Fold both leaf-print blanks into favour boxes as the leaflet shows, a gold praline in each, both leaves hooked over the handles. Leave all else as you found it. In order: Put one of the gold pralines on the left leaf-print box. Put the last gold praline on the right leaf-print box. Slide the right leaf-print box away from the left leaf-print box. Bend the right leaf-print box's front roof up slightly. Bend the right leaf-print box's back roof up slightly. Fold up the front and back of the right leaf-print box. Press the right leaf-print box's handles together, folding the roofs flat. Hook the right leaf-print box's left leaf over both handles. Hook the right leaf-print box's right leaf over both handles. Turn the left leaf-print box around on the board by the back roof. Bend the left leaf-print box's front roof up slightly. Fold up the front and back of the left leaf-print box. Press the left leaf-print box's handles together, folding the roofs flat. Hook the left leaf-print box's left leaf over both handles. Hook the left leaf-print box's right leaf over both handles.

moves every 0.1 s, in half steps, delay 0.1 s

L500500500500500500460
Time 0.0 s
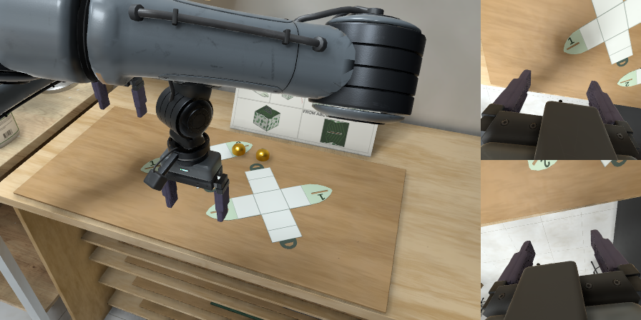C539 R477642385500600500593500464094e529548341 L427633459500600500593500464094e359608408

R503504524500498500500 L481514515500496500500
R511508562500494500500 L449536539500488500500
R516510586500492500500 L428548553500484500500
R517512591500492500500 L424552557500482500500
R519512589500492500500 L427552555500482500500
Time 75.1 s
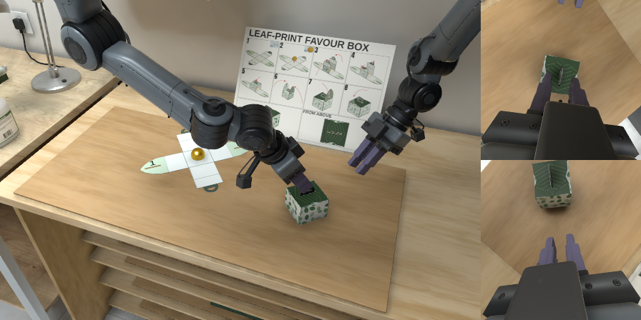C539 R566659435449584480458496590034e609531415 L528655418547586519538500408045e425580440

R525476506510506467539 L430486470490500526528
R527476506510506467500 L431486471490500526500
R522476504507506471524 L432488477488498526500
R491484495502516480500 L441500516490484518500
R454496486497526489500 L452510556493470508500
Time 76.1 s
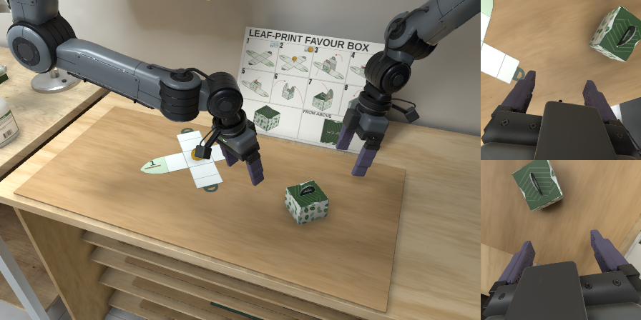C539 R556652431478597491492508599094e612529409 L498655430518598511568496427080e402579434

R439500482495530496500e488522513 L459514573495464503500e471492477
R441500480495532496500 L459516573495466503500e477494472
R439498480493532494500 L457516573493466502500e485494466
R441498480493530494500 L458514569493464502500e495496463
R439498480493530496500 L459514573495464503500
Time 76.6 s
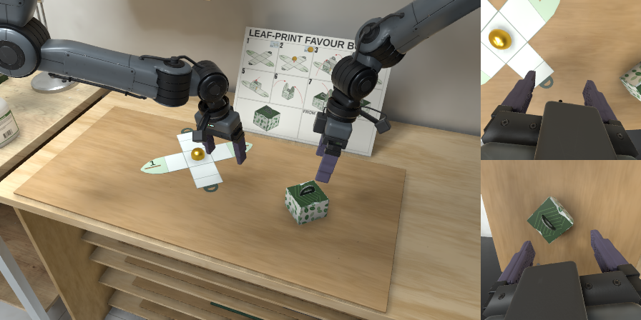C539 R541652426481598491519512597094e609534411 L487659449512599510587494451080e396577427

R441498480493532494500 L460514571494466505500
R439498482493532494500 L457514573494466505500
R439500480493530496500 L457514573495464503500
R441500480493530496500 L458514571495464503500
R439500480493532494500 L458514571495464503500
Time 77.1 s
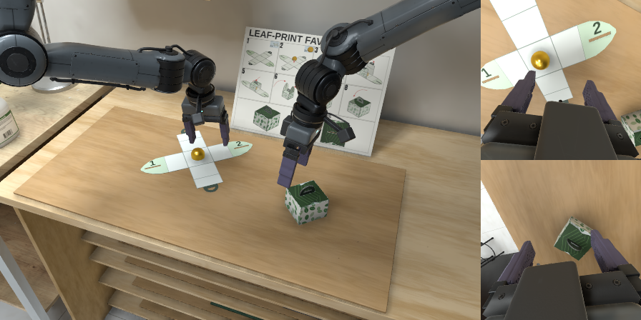C539 R523652420483598490550517585094e600547415 L474663470506600507599495487080e403577417

R439502480495532494500 L459514573495464503500
R439516480495530494500e456542508 L458514571493466504500
R443532481493530494500e450546508 L460512569493466502500
R452552486495526496500e450544500 L461512568495466503500
R465562485497518497500 L465512560495470503500
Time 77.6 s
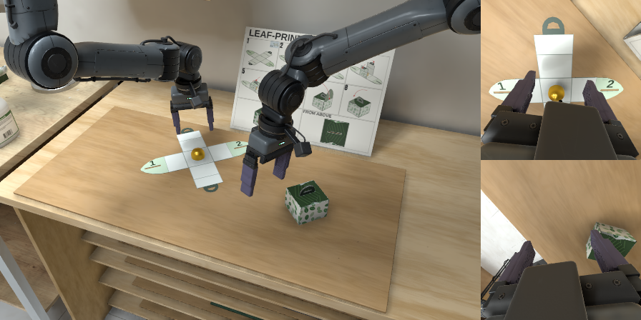C539 R508655415486598490572517567094e590556416 L464667488502600502599497517080e413579419

R481544492498510499500 L480508540498482501500
R490520497498504499500 L490504518499492502500
R499506498 L497500503
hold
L500500500
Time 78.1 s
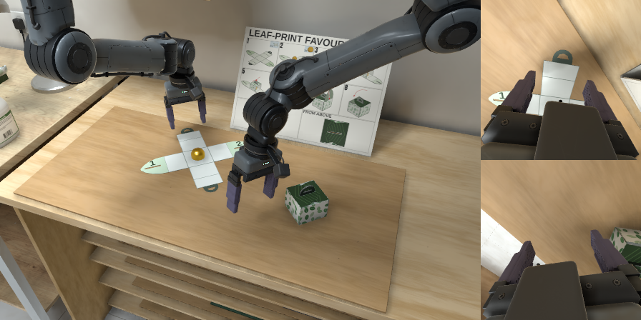C539 R502665413486598489578518560094e583562415 L458669497500600500595500532080e417580423

hold
L500500500500498500500
hold
L500518500
L500548500
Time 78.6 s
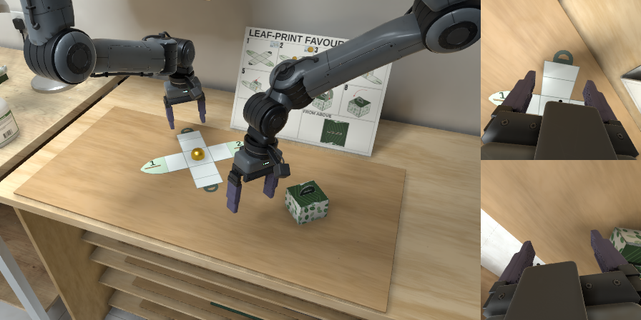C539 R502665413486598489578518560094e583562415 L458669497500600500594500533080e418580423

L500556500
L500540500
L500522500
L500512500
hold
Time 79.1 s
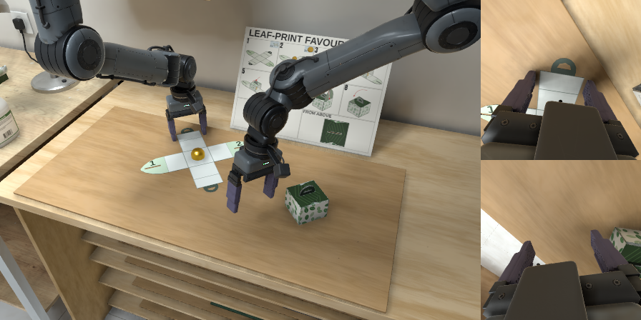C539 R502665413486598489578518560094e583562415 L458680497500600500594500533080e421580428

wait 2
L499504498500500500482
hold
R500500500
hold
L501504498
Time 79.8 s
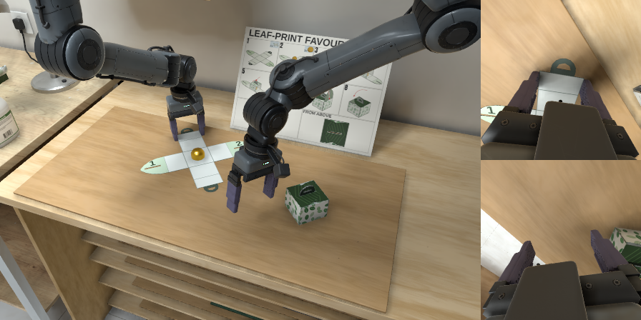C539 R502665413486598489578518560094e583562415 L458680497500600500594500533069e421580428

R500500500
L499504498500500500492
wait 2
L505500491500510500500
L511496485500522500500
L515496479500528500500
L517498478500530500500
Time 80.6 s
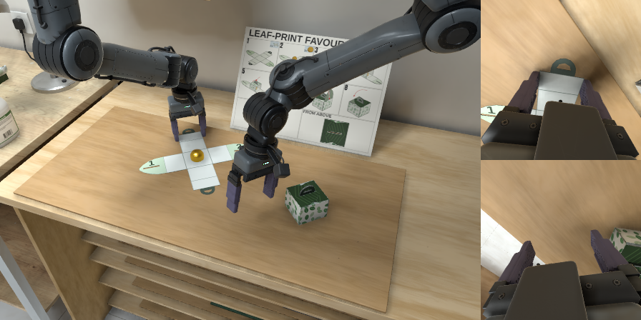C539 R502665413486598489578518560094e583562415 L460679495500600500597500523069e418580427

L518500476500530500500
L518500476500530500500
L518500474500530500500
L519500470500530500500
L518500468498530499500
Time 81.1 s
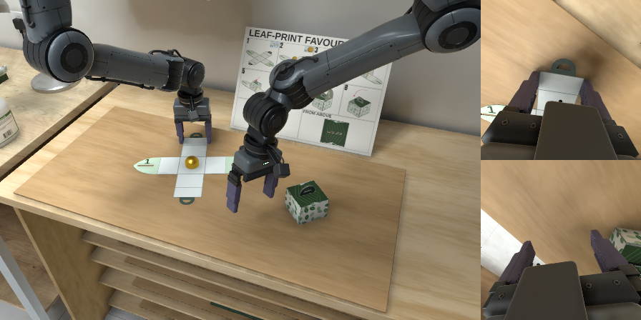C539 R502665413486598489578518560094e583562415 L465679488500600501600500494069e414580427

L516500467498530499500
L516500467500530500500
L517500465500530500500
L517500463500530500500
L515500463500530500500
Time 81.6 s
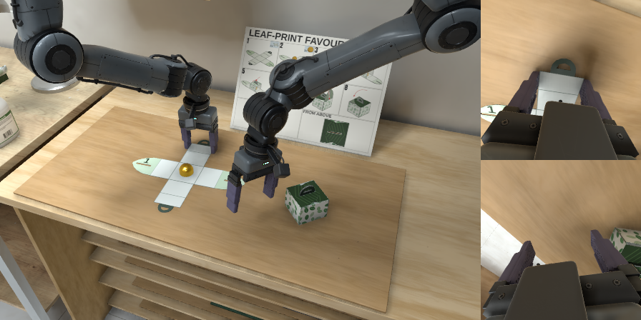C539 R502665413486598489578518560094e583562415 L470679479500600500594500465069e410580426

L514500460498530499500
L515500458498530499500
L513500458500530500500
L513500456501530498500
L511500455500530500500
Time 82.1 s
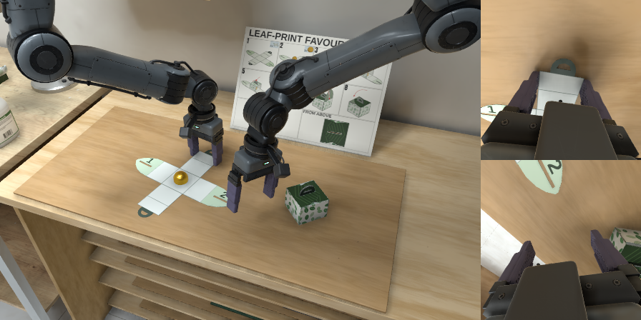C539 R502665413486598489578518560094e583562415 L473679467500600500580500440069e406579427

L509500455500530500500
L509500455500530500500
L506500458500526500500
L506500475498516499500
L500500492
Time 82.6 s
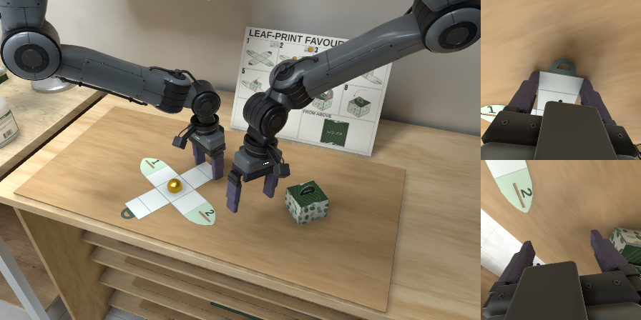C539 R502665413486598489578518560094e583562415 L476679456500600500561500421069e403579428

L500500500500500500500
L500500500
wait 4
L502500501
hold
hold
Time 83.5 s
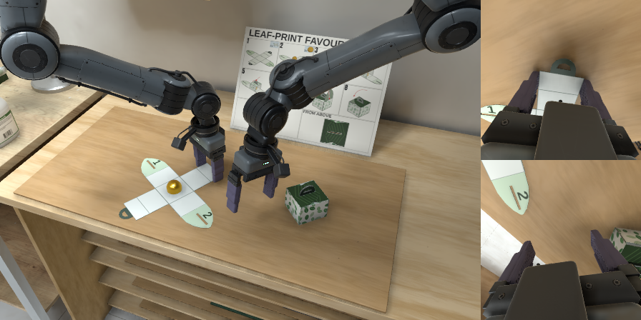C539 R502665413486598489578518560094e583562415 L476679455500600500561500421069e403579428

hold
L500500500510500486500
L500498500520500475500e445488510
L494496498521500471500
L498494499522500469500
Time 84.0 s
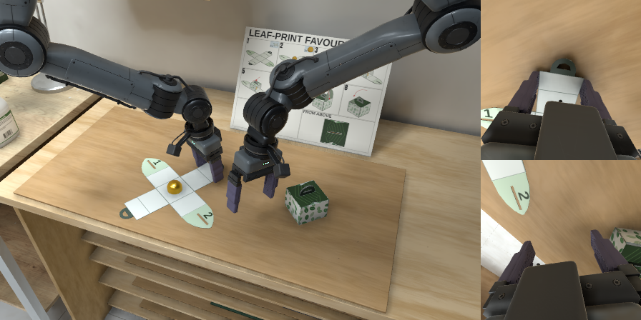C539 R502665413486598489578518560094e583563415 L476679455515598511561500421069e394577430

L501494498524500470500
L499496498524500470500
L496494499524500470500
L496494499524500470500
L497496497522500469500
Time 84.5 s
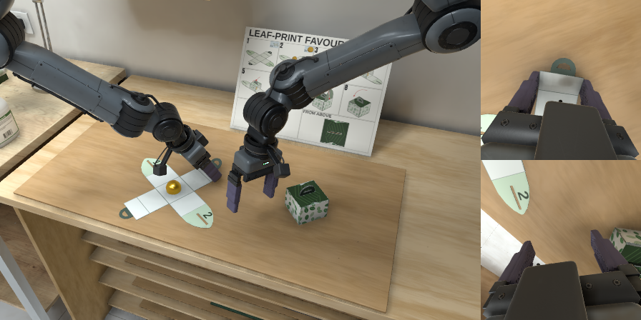C539 R502665413486598489578518560094e583563415 L476677455542585532561500421069e385573427

L497496497522500469500
L497496497523500471500
L497496497523500473511
L499496498514500481500
hold
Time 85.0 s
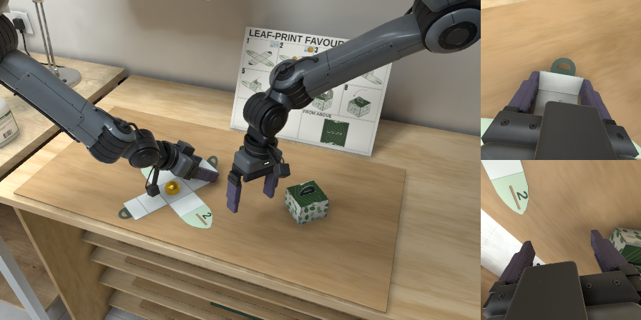C539 R502665413486598489578518560094e583563415 L475676454560565546561500420072e385572423

hold
L500496500497500503500
L493476496490500514500
L481456488482500524500
L461464471479500529500
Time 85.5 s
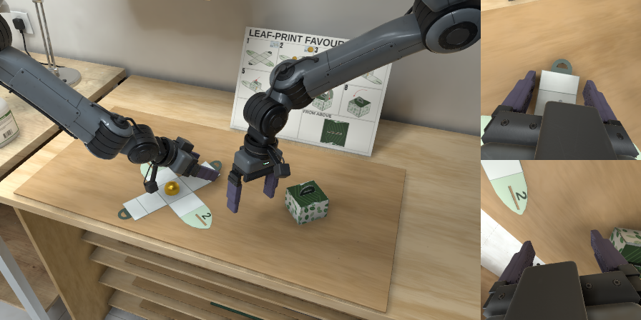C539 R502665413486598489578518560094e583563415 L473671453554573541561500421080e379570424

L442484455476500530500
L434498449476500530500e463476504
L431504446479500529500
L429504445479500529500
L427504445476500530500
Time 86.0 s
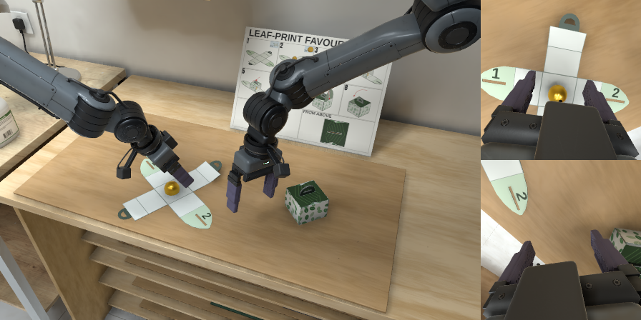C539 R502665413486598489578518560094e583562415 L455669439530593523561500421080e369563423

L426504446476500530500
L428502447479500529500
L432500448479500529500
L437502452480500525500
L461500471487500517500
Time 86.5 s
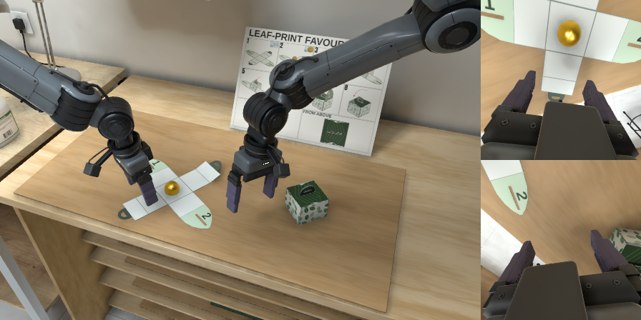C539 R502665413486598489578518560094e583562415 L436670425504600503561500421080e364558421

L483500487
L497500497499500502500
L499502498499500502500
L500500500
hold
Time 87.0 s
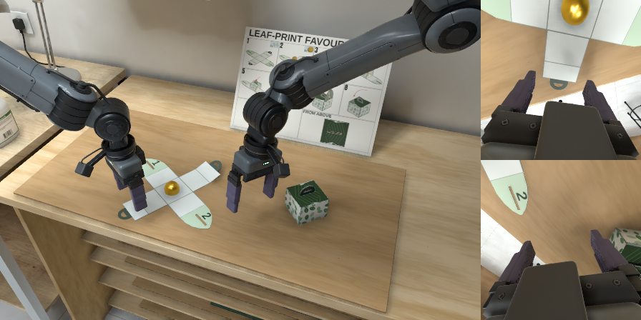C539 R502665413486598489578518560094e583562415 L433670423500600500561500420080e363558421

L500504500
L499528498
L499550498
L498544499
L500528500
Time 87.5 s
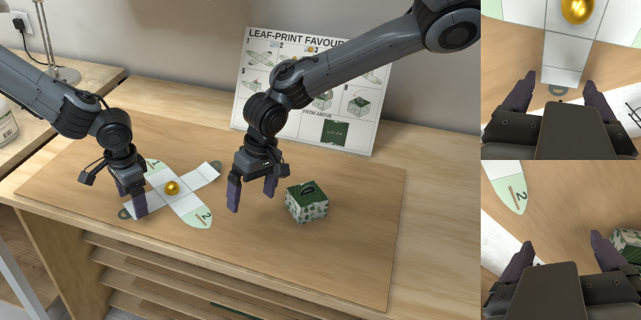C539 R502665413486598489578518560094e583562415 L433677423500600500561500421080e366560420

L498516499
L500508500
L500504500
hold
hold
L500502500500500500482
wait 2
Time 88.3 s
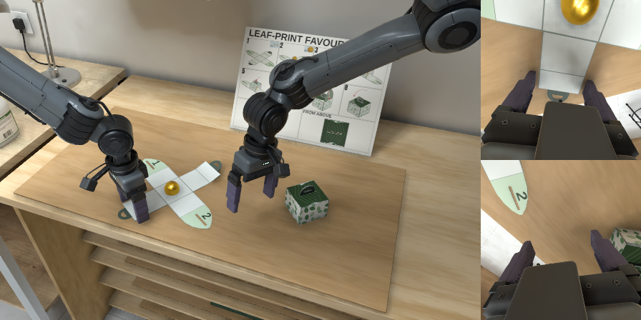C539 R502665413486598489578518560094e583562415 L433680422500600500561500420080e368562419

hold
hold
hold
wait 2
L500500500490500512500
L500496500480500525500
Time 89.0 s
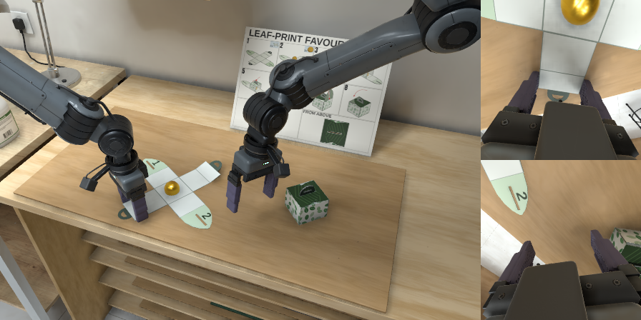C539 R502665413486598489578518560094e583562415 L433680422497600497561500420069e369563419

L501494502476500530500
L501492502476500530500
L502494501476500530500
L502494501478500531500
L503494503478500531500
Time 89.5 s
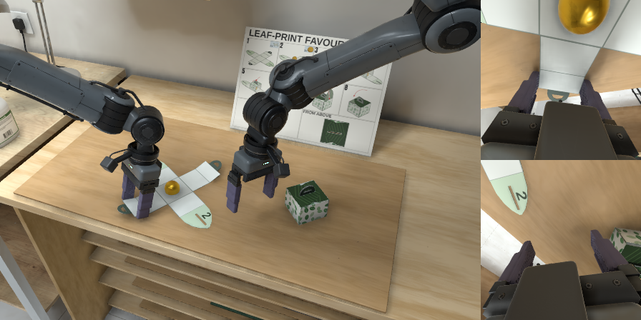C539 R502665413486598489578518560094e583562415 L433678423469592476561500421069e384570413

L501494502476500530500
L504494501476500530500
L503496503478502531500
L503496503478502531500
L503496503479500527511
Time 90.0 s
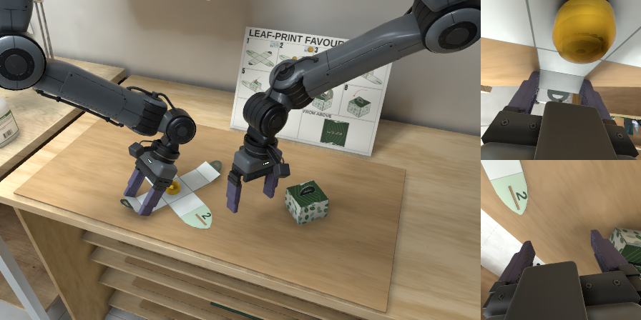C539 R502665413486598489578518560094e583562415 L434677423447574460560500420069e401576414

L504496501487500517500
hold
hold
hold
hold
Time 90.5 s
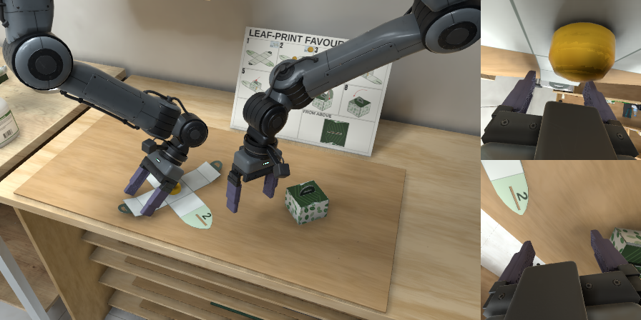C539 R502665413486598489578518560094e583562415 L434676423439565454560500420080e410579418

L500498500502500499500
L501478502510500488500
L503460503518500476472
L493466496521500473500
L488484492521500473500
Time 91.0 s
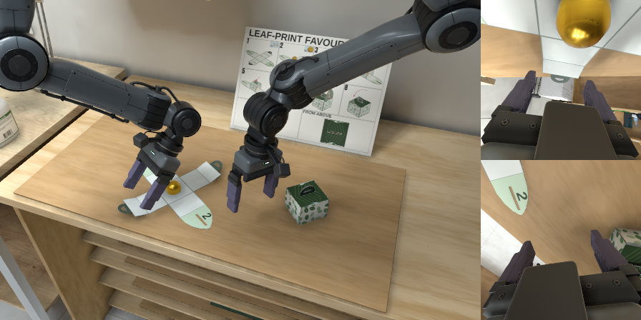C539 R502665413486598489578518560094e583562415 L434670424450578462560500420080e398574410

L486496490521500471500
R498500506 L485502489521500471500
R481500536499502504500 L481504486521500471500
R463500573496502507500 L483504488521498471500
R456502589493500508500e455508553 L483504488521498471500
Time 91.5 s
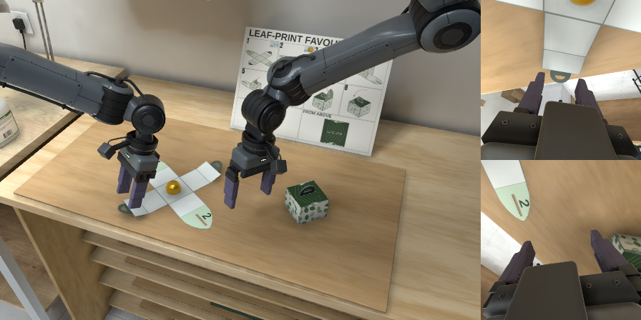C539 R498665421483598488578521559094e579563419 L430670420473594480561500420052e375564412

R457502587493500508500e452504556 L483504488521500471500
R458500585494500507500 L483502487521500471500
R455500587494500507500 L484502485521500473500
R455500587495500509500 L481502486521500473500
R460502584495500509500 L483504488521500473500
